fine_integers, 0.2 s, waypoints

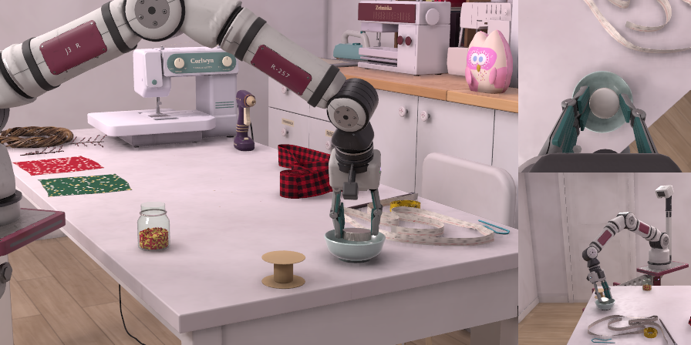R 499 -656 64, 40 3 -91, 9 -100 1, 49. Camera -965 -936 472, 93 29 -21, 30 -95 0
49899,-65583,6412,-30585,-1347,-6464,4888

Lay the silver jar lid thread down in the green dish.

50039,-65591,5808,-30581,-1354,-6465,3941
